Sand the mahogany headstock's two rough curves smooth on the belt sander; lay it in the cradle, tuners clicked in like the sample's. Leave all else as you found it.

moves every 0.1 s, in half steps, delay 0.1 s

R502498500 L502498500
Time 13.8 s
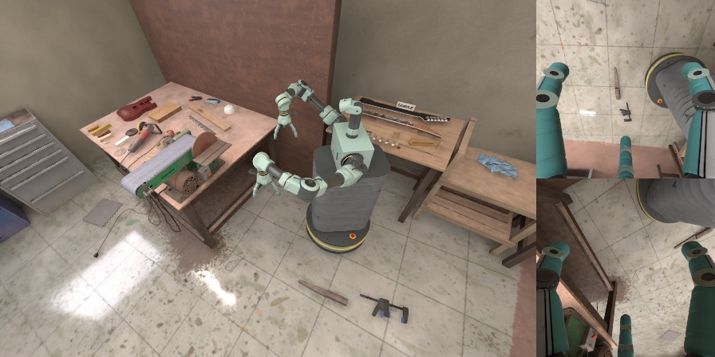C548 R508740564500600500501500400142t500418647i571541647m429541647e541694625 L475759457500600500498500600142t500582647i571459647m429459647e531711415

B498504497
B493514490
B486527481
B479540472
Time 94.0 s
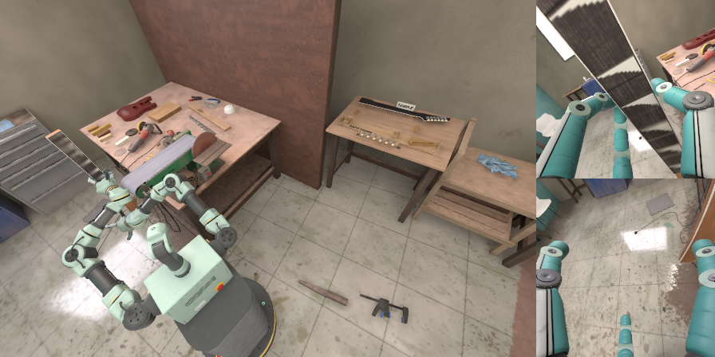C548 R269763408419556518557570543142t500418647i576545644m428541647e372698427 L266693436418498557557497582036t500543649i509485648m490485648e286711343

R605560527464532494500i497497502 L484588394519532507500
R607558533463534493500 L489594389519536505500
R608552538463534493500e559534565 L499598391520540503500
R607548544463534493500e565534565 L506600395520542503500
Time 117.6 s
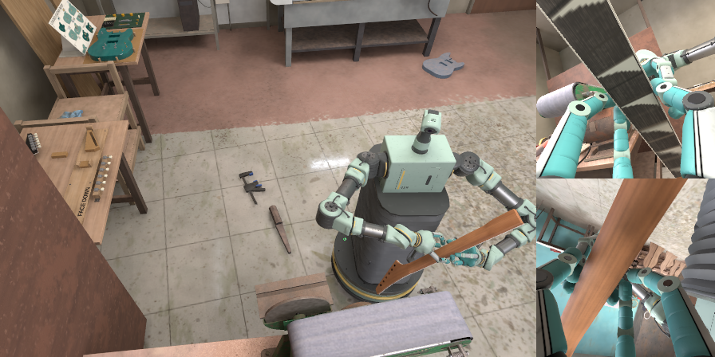C549 R667845456583554515489489599045t500433647i510506647m490506647e552806472 L676839446419443483488488599036t500543649i509485648m490485648e779851493

R504502492
hold
Ri501500500
Ri502499500m500498500
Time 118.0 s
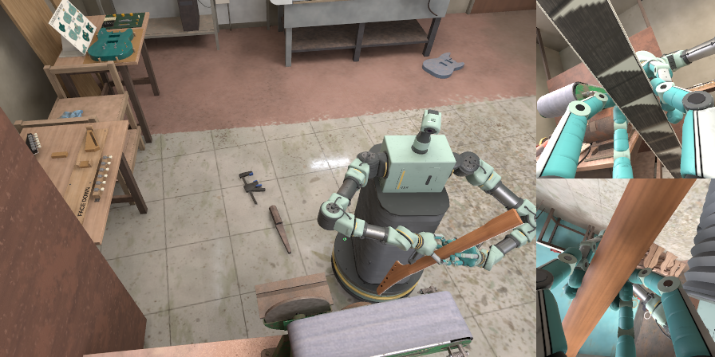C549 R668845455583554515489489599045t500433647i510507647m490507647e554807470 L676839446419443483488488599036t500543649i509485648m490485648e779851493

Ri502498500m500497500
Ri502497499m501496500
Rt500528500i501496499m501495499
Rt500541500i500496499m501494499
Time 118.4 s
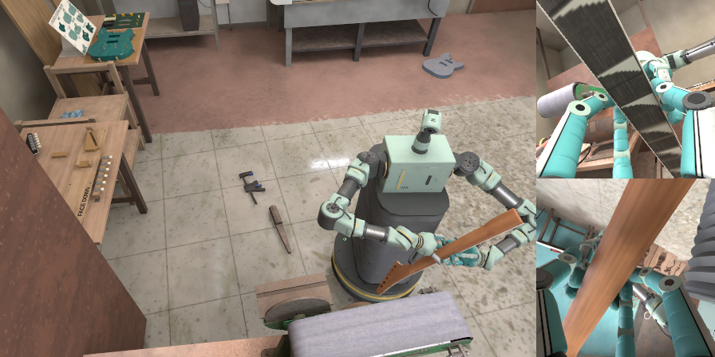C549 R668845455583554515489489599045t500434647i511506647m490506647e554807470 L676839446419443483487489599036t500543649i509485648m490485648e779851493

Ri499496499m500494498
Rt500539494i498494499m500492497
Rt500544488i497489498m501488495
Rt500544486i497484496m501483493
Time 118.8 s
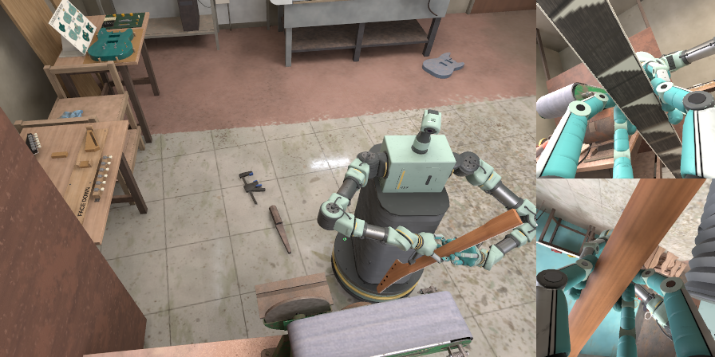C549 R668845454583554515490489599036t500454650i510512648m489512648e554807470 L676839446419443484488489599036t500543649i508485648m490486648e779851493

Rt500541486i497477494m503476491
R500496507
hold
hold
L499498498t500474494i501504500m500504500
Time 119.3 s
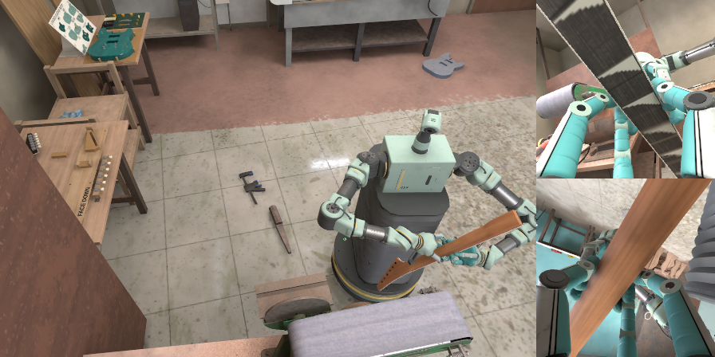C549 R668845454583554515490489599036t500455650i509513648m488512647e554807470 L676839446419443484488488599036t500544649i508485648m490486648e779851493

L499498496t500499500i499500500m501500500
Lt500502500i501500500m499500500
Lt500504500i503501500m498501499
Lt500503500i505500500m496499500
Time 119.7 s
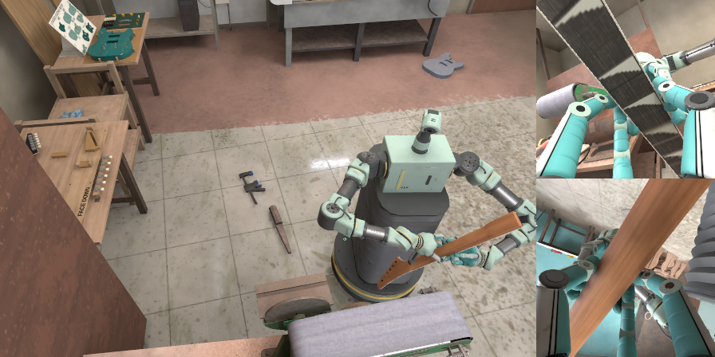C549 R668846455583554515490488599036t500455650i509513648m487512647e554807470 L676839446420443484488488599040t500547649i508484648m489485648e779851493

Lt500504499i512497500m489496500
Lt500510497i525492499m476491499
Lt500519497i531489499m471489499
Lt500528496i531488499m471488499
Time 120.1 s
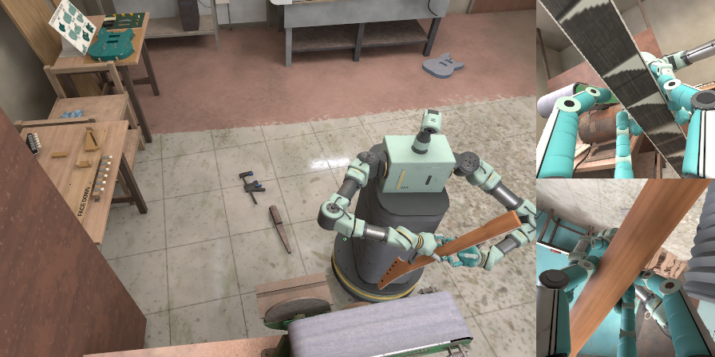C549 R668846455583554515489488599036t500455650i509513648m488512647e554807470 L676839445420443483488488599064t500555647i525480648m473480648e779851493

L501502504t500526496i522492499m480492499
L519512507t500511498
L538526510t500494501
L562546517501500502500t500487503
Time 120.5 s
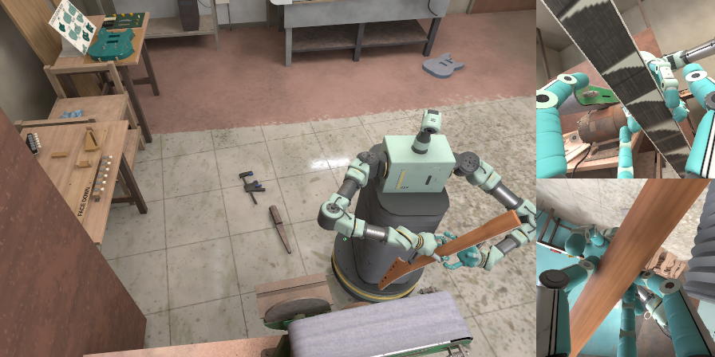C549 R668846455583554515489488599036t500455650i509513648m488512647e554807470 L677840446420443483488488599116t500581644i551470647m449470647e779851493

R499492503498500501500 L576562524503498505500t500488502
R498478501496502508500 L579580539511494512500t500491501
R497460499493504514500 L574590554516490521500t500492500e516542559
R496432498488506525500 L568598565522486526500t500493500
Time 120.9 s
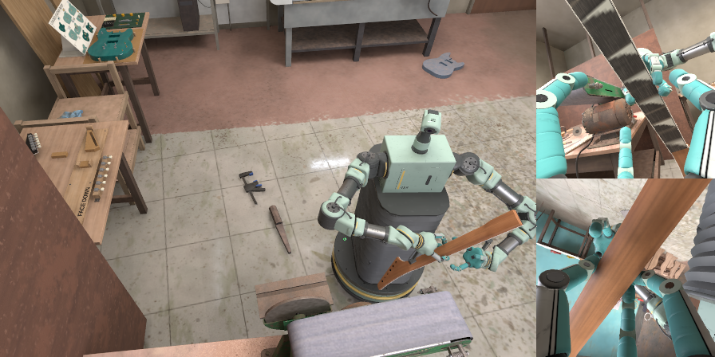C549 R668845455582556514490489599036t500455650i509513648m488512647e554806470 L689851449422441480487485598108t500566647i552470647m448470647e783853500

R495406496483508533500 L564602570524484529500
R496388493479508541500 L562604571526484531500
R494380492477510544500 L561604573526484531500
R496378493477510544500 L561604573526484531500
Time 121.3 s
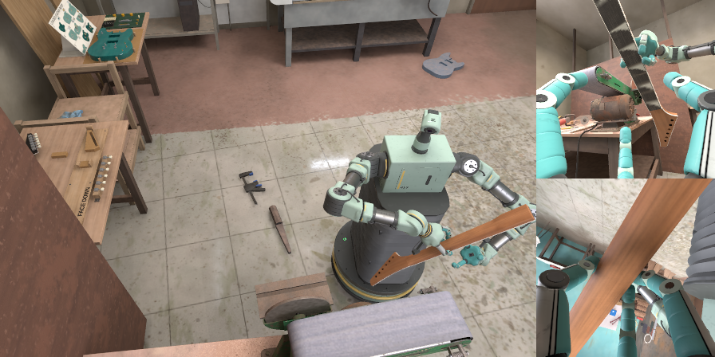C549 R668831453571571506495496600036t500455650i509513648m488512647e559788473 L700867460434433465482469593104t500560646i552470647m448470647e784862511

R496378493477510544500 L561604573526484531500
R496378493477510544500 L561604573527482533500
R496378493476510547500e590374563 L559602574527482533500
R494378492476512547500e596384568 L559602574527482533500
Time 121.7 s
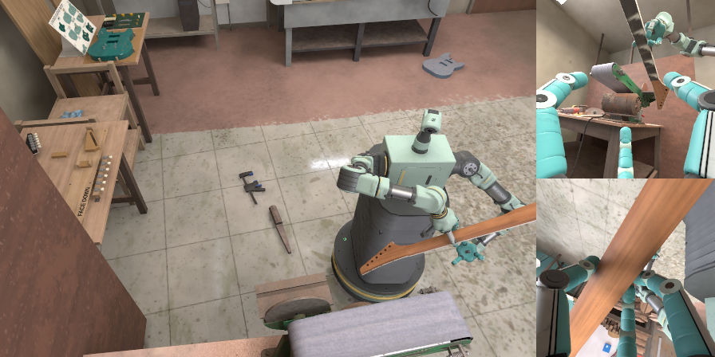C549 R667813451551586493500508600036t500455650i509513648m488512647e569765480 L710884470450429450481452586104t500560646i552470647m448470647e781873523

R496378493476512547500e601394572 L559602574526484531500
R496378493477510544500e607410573 L559602574526484531500
R496380493477510544500e611422573 L559602574526484531500
R496386493477510542500e613436571 L561602573528482532500
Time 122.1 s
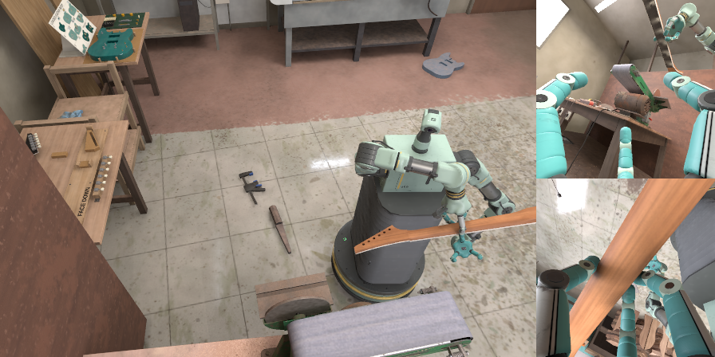C549 R665795449526594479502521598036t500456650i509513648m487512647e585747492 L721901481468430436484438576104t500560646i552470647m448470647e775883536

R497394495479510541500 L561602573528482532500
R496414498483508533500 L559600571528482532500
R496434498487506523500 L557596568526484531500
R496460501492504513500 L548580557522486526500
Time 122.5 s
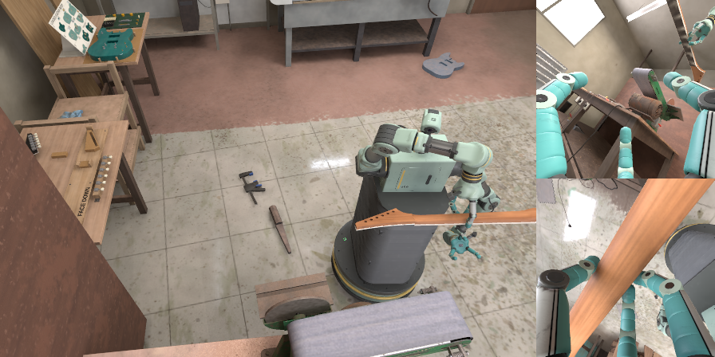C549 R665779448504595468501532595036t500456650i509513648m487512647e602738503 L731918492486437424489424564104t500560646i552470647m448470647e767891551

L536560546516490521500
L522536529
L510516515504496507500
hold
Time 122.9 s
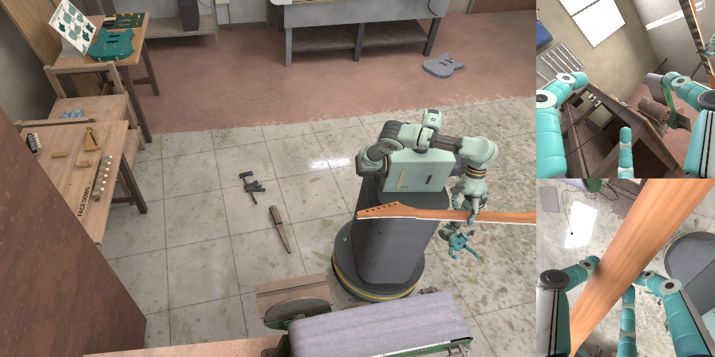C549 R664776447500594466501534594036t500456650i509513648m487512647e607736506 L737928499497443418494418557104t500560646i552470647m448470647e759895561

R499494503
hold
hold
hold
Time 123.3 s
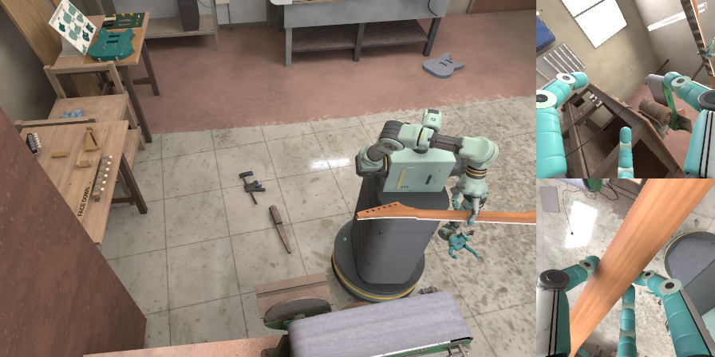C549 R664776447500594466501534594036t500456650i509513648m487512647e607736506 L738928499498443418495418557104t500560646i552470647m448470647e758896562

hold
R495496503 L496498498
L494498499
hold
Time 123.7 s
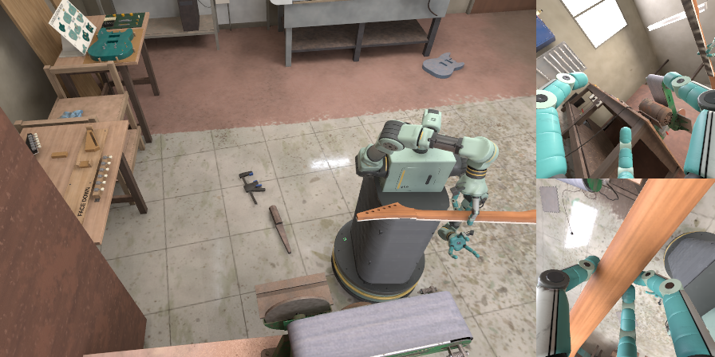C549 R664776447500594466501534594036t500456650i509513648m487512647e607736506 L738928499498443418495418557104t500560646i552470647m448470647e758896562

hold
hold
hold
B502503498
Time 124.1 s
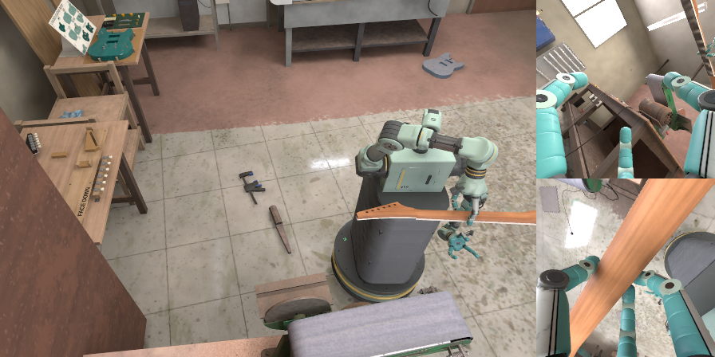C549 R664776447500594466501534594036t500456650i509513648m487512647e607736505 L737928499498443418495418557104t500560646i552470647m448470647e758896561

B507514491
B513529482
R508496497 B518539475
B519540475
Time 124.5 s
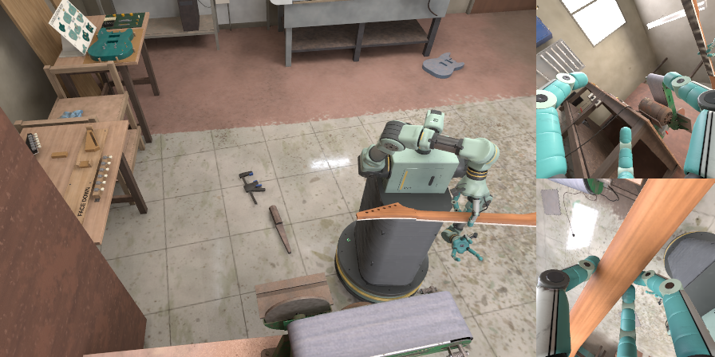C549 R665776444499594466505534594036t500456650i509513648m487512647e611737504 L741928493495443418496418557104t500560646i552470647m448470647e763896556

L504500499 B516532481
B508517490
B503502496
Ri502490498m504491499 B503491498
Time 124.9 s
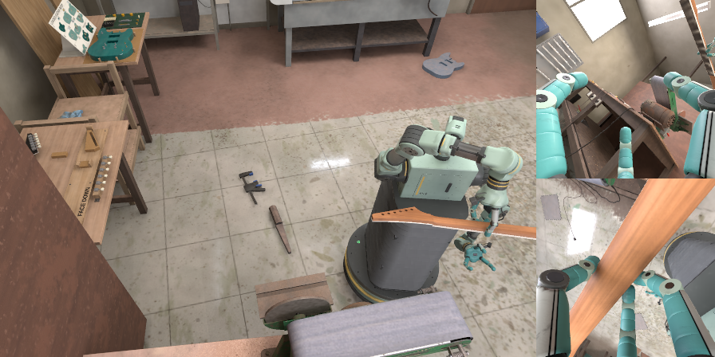C549 R676777436496594467508534594036t500456650i509513648m487512648e621736500 L751929483492444418500418557104t500560646i552470647m448470647e776896544

Ri503484496m507485497 B506486497
Ri504477493m509477494 B510481495
R508502490i498473491m509467491 B513477493
Ri494474490m505467491 B517472492
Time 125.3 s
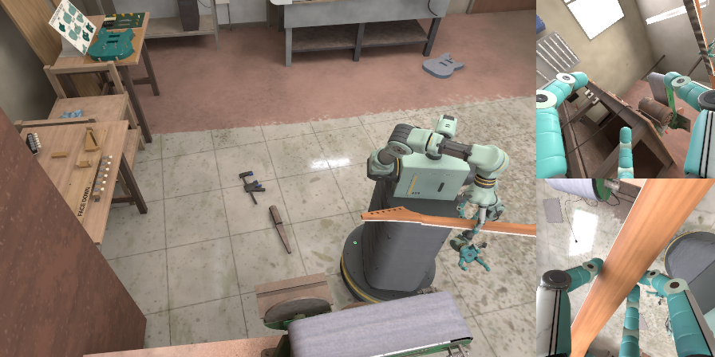C549 R666776436497594466510534593039t500460649i513517648m491518649e615736499 L743928481490443418500418557104t500560646i552470647m448470647e771896541

Rm502469492 B519467490
B522461489
B523456487
B526452486
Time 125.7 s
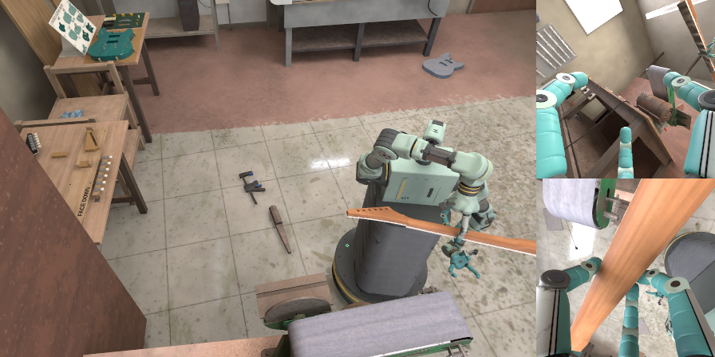C549 R648776429495594466512534593037t500459649i513515647m491516650e600736495 L727928472488443418501418557104t500560646i552470647m448470647e757896533

B528449484
B531445484
B532442483
B533439482
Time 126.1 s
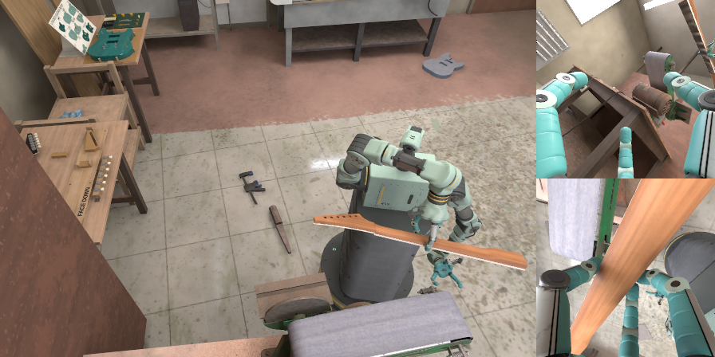C549 R621776421494594466516534593037t500459649i513515647m491516650e577737488 L701929460484443419504418557104t500560646i552470647m448470647e735896520

B534436481
B536434481
B537432480
B537431480
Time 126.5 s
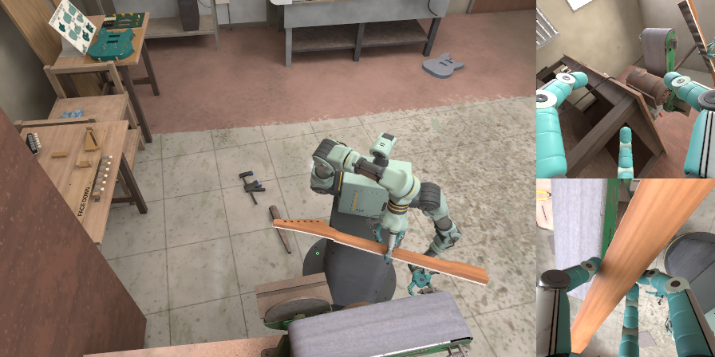C549 R586776413492594467521534592037t500459649i513515647m491516650e547736483 L669928447480443420507418557104t500560646i552470647m448470647e706896506

B537430479
B538431480
B538431480
B538431479
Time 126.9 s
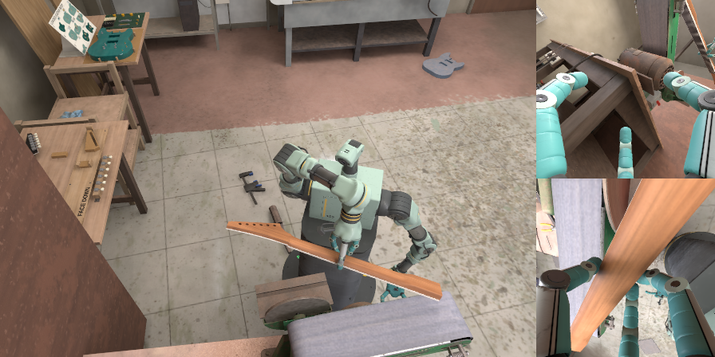C549 R549776406491594467526534590037t500459649i513515647m491516650e514736478 L633928436476443421510418556104t500560646i552470647m448470647e674896492

B539432477
B538435480
B537437481
B534439482
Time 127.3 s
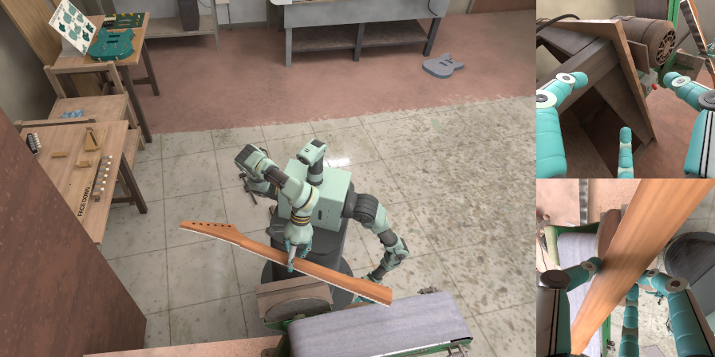C549 R511775403489594467532534588037t500459649i513515647m491516650e484738471 L598927427471443423513418556104t500560646i552470647m448470647e642896479

B531443485
B528445486
B525447485
B523451486
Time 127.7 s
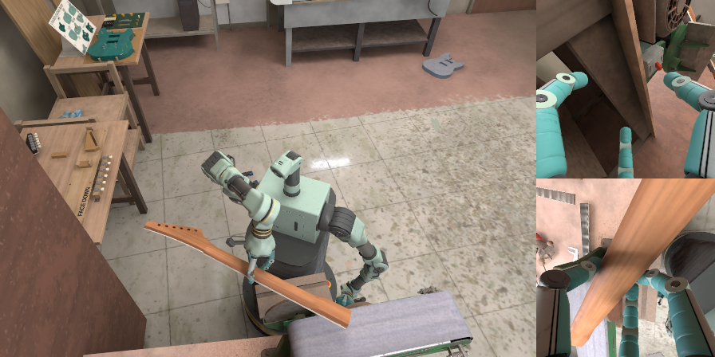C549 R481776397487594469536534587037t500459649i512515647m491516650e453736473 L568929418468444424516418554104t500560646i552470647m448470647e614896470

B522457487
B521462489
B519467490
B517472492
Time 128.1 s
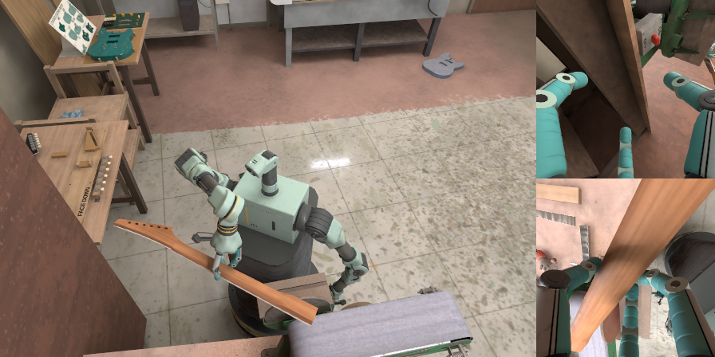C549 R458776397486594469539534586037t500459649i512515647m491516650e431737474 L546928415465444425518418554104t500560646i552470647m448470647e592896465

B514477493
B510482495
B506488496
B503494498
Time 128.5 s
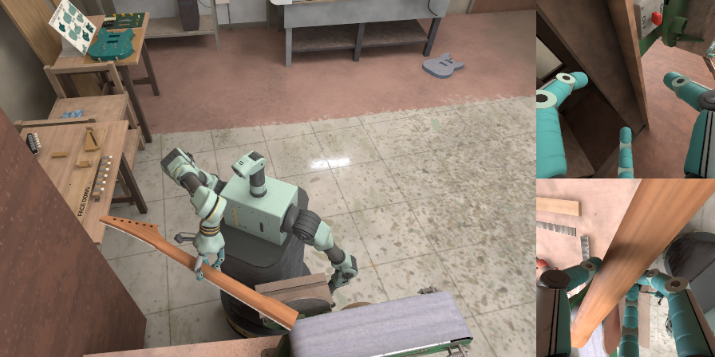C549 R445776398486594469541534585037t500459649i512515647m491516650e419736474 L534928414463443426519418554104t500560646i552470647m448470647e580896462

B501496498
B500493494
B500486486
B500478478
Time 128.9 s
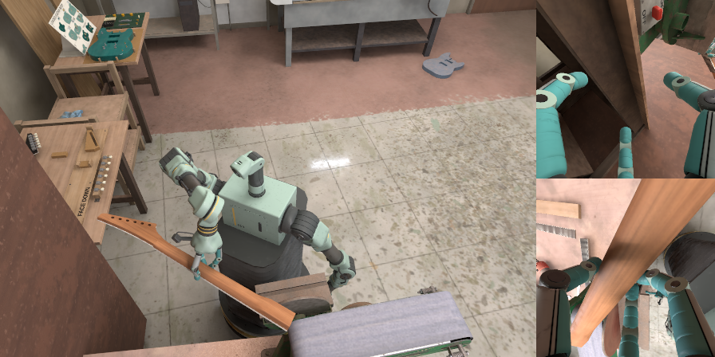C549 R444776398485594469541534584037t500459649i512515647m491516650e416736475 L531929414463443426520418553104t500560646i552470647m448470647e577896461

B500469471
B500461464
B499455457
B498449451
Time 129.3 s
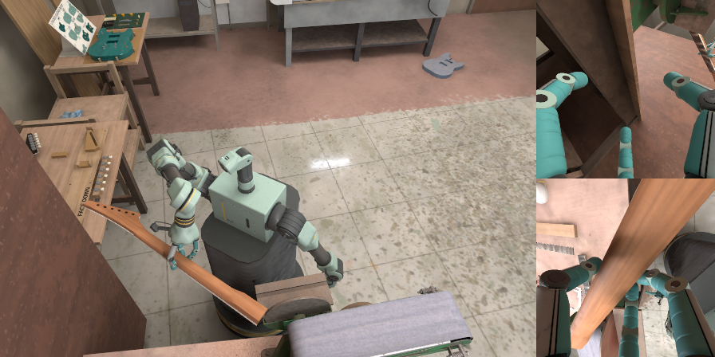C549 R421776408482594471549534580037t500459649i512515647m491516650e404736486 L511928416456443430524418551104t500560646i552470647m448470647e563896459

B497443445
B497438441
B497434436
B497430433
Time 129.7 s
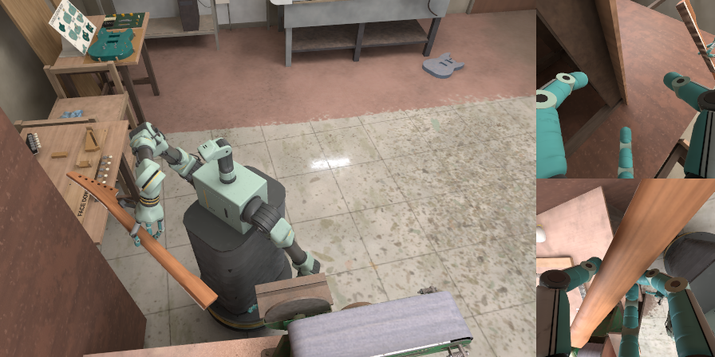C549 R388776431478594474561534572037t500459649i512515647m491516650e383736509 L477928424446443438532418547104t500560646i552470647m448470647e537896459

B497427429
B496425428
B496423427
B495423427
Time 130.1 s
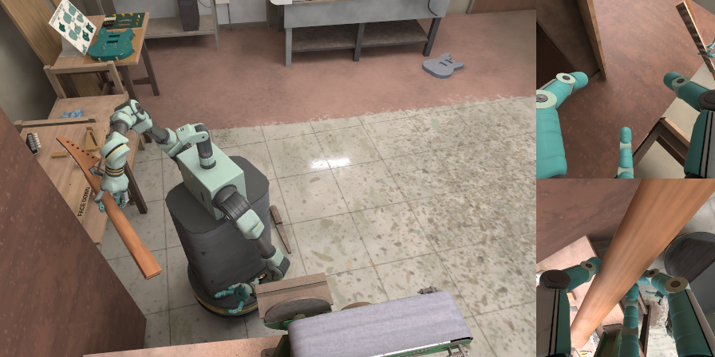C549 R350776467473594479574534558037t500459649i512515647m491516650e362736543 L436928442434443450541418540104t500560646i552470647m448470647e503896464

B496424426
B496425427
B496427430
B496430434
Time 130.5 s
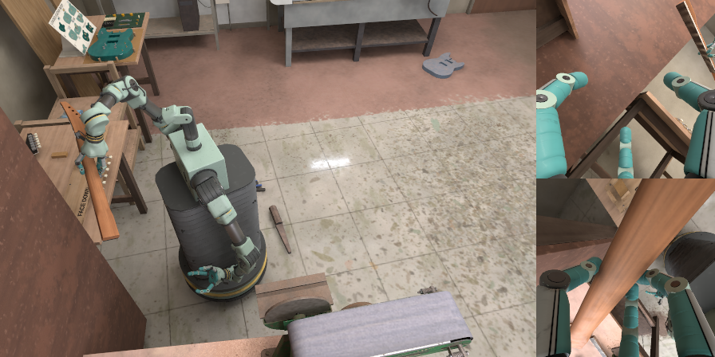C549 R317776517469594486585534540037t500459649i512515647m491516650e345736593 L395928473425443466549418529104t500560646i552470647m448470647e461896482

B497434437
B497439441
B498444446
B498450452
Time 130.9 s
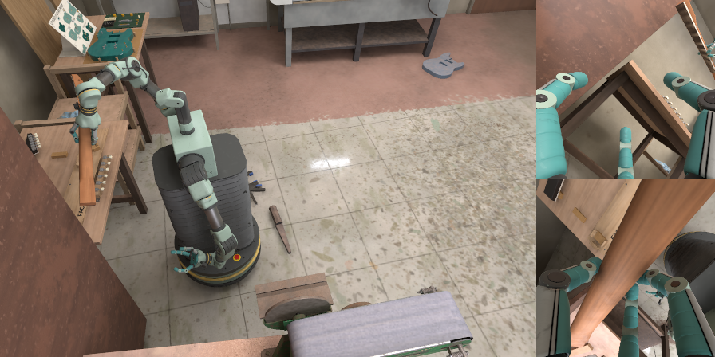C549 R300776558467594491591534524037t500459649i512515647m491516650e341736628 L370928501420443480553418521104t500560646i552470647m448470647e436896499

B499456458
B499464465
B500471472
B500478479
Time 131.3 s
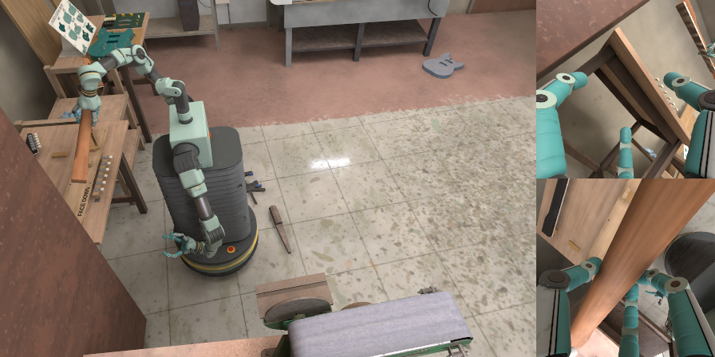C549 R294776582466594494593534516037t500459649i512515647m491516650e341736646 L358928519419443487555418516104t500560646i552470647m448470647e425896509

B500486487
hold
hold
hold
